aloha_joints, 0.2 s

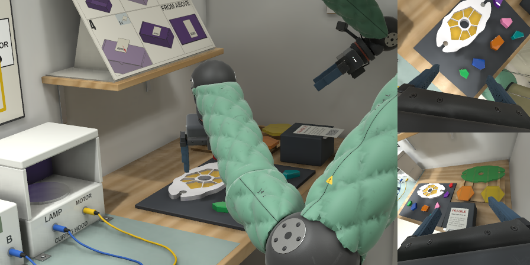R joints 105 -9 143 144 145 101 -156, 496 -380 189, 77 23 -59, 21 -97 -11, 110. L joints 31 39 -48 122 -126 85 -9, 623 84 112, 14 -36 -92, -93 -36 0, 110. Torso joints 797. Camera 175 1313 578, 35 -89 -29, -93 -35 -4
[0.538, 0.678, -0.842, 2.122, -2.197, 1.482, -0.162, 1.00, 1.824, -0.158, 2.501, 2.513, 2.526, 1.771, -2.715, 1.00, 0.797]

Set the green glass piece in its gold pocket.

[0.534, 0.684, -0.856, 2.105, -2.185, 1.458, -0.224, 0.79, 1.824, -0.158, 2.501, 2.513, 2.526, 1.771, -2.715, 1.00, 0.797]
